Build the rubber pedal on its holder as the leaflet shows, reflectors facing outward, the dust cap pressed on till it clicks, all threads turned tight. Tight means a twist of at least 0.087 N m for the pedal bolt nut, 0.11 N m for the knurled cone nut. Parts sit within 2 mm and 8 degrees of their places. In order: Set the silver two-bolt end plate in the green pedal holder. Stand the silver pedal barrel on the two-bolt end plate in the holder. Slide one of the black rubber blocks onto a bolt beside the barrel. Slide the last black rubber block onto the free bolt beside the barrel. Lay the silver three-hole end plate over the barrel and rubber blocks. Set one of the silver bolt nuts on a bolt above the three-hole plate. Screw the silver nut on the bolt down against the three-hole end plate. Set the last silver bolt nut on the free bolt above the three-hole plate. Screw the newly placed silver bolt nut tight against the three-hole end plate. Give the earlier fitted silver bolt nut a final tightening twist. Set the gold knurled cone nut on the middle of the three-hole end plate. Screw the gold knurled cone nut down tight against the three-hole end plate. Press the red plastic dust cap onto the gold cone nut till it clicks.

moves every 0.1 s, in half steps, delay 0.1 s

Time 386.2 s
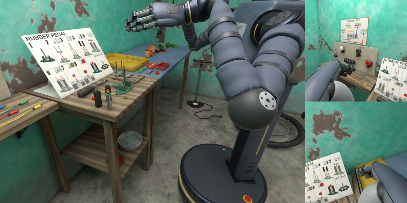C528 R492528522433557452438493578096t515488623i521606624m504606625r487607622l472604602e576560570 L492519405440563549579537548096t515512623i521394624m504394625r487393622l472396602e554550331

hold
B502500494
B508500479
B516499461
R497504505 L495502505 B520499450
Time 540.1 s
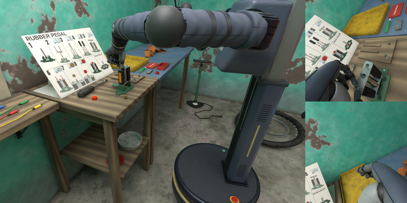C528 R497528545426557464452493588096t515488623i521606624m504606625r487607622l472604602e588560577 L461571453500600499554499416005t518469607i519441608m507455562r490458556l478458551e506513360

L500498500500420500500i500499500m500500501
L500498498500416500500t500499500i499498500m500501505r500501504l500500503
L501498498500410500500m500501506l501502505
L502500500500406500500m500500506r501503504l501502506
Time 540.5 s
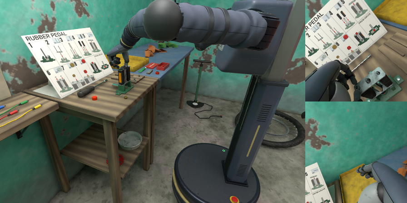C528 R497528545426557464452493588096t515488623i521606624m504606625r487607622l472604602e588560577 L461571452501600500592499462005t518468606i518439608m507456566r490458558l478458553e505510363

L502500500498404500500m499500506r500501505
L502500500498406500500m499501505e477500582
L504500501498416499500m500500502r500499503l500500501
L504500499498430499500m500500502r500500502
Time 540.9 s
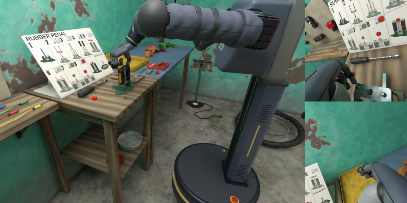C528 R497528545426557465452493588096t515488623i521606624m504606625r487607622l472604602e588560577 L462570452500600501595500531005t518468606i518438608m506457573r490460564l478460558e500511378

L504502499498452499500l500501501
L502502500498472499500e496500528
L502500500500486500500
L502500500500496500500
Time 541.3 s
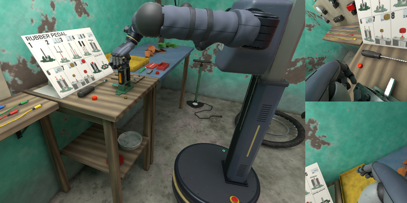C528 R497528545426557464452493588096t515488623i521606624m504606625r487607622l472604602e588560577 L462571452500600500580500559005t518468606i518438608m506457574r490460565l478461559e498512388

hold
hold
Lt500495500i501505500l501500501
L500500500500502500500
Lt499501500i500505500
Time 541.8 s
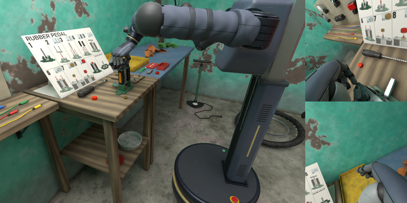C528 R497528545426557464452493588096t515488623i521606624m504606625r487607622l472604602e588560577 L462571452500600500580500560002t518466607i519441608m506457574r490460566l479461560e498512389

L500500498500502500500t500503500i500505500
Lt500500499i500501499l500500499
L500500500500504500500t501496498i501503498m500500498r500499498l500500498
L500498500500506500500t500495498m500500497r500500497l501500497
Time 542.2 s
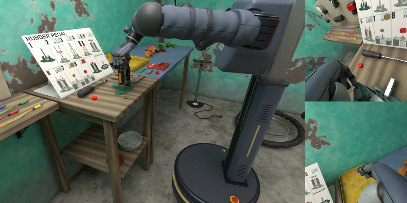C528 R497528545426557464452493588096t515488623i521606624m504606625r487607622l472604602e588560577 L462571452500600500581500559001t518467606i519444608m506457574r490460566l479461559e498512388

L500498500500514500500t500495498i500504498m500500497r500500497
L498500500500538500500i500504498m500500497r500500497l501499497
L496502501500566500500m500500497r500500497e511492442
L496502499501590498500m500500497r500500497l500500498
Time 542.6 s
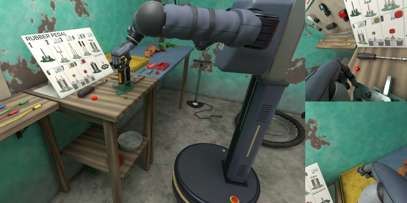C528 R497528545426557464452493588096t515488623i521606624m504606625r487607622l472604602e588560577 L462570452500600500592500539000t517465606i519445607m506456570r490460562l479460556e499511385

L498502500501606498500m500500497r500500497l500500498e525496409
L498502500500606500500m500500497l500500498
L499502502500600502500e524498439
L499500502502590500500m500500497r500499498l500499498
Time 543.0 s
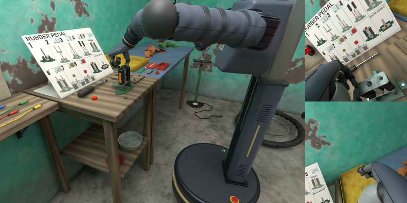C528 R497528545426557464452493588096t515488623i521606624m504606625r487607622l472604602e588560577 L462571452501600499594499465000t517465606i519445607m506456566r490460559l479460553e503510368

L499500502502580500500
L499502502502574500500
L499502502502572500500m500499499r500499499l500499499
L499500502502570500500
